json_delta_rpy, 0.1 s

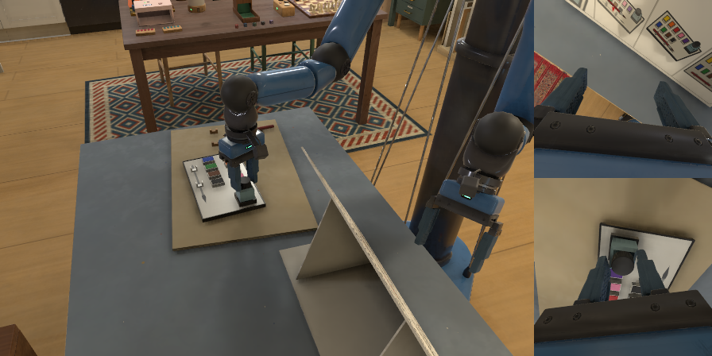R 624 -65 897, 0 0 -100, 99 14 0, 38. L 435 353 929, 47 18 -87, 17 -98 -11, 94. Base. Camera 981 619 1505, -41 -67 -62, -85 53 -1

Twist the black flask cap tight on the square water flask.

{"right": {"grip": 0.47}}
